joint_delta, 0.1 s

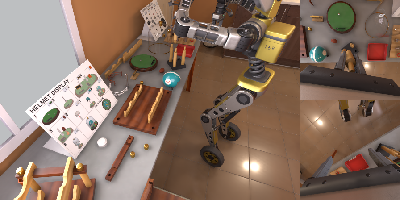R joints 96 43 -79 125 -78 100 -96, 330 -129 250, 0 0 -100, 0 100 0, 110. L joints 99 32 -78 94 -96 101 -110, 503 133 299, 26 4 -97, 16 -99 0, 23. Torso joints 404. Base. Camera -191 1199 785, 49 -56 -67, -75 -66 0

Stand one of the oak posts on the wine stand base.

R501499501499501501500500 L496577491524495500521477 B500500500
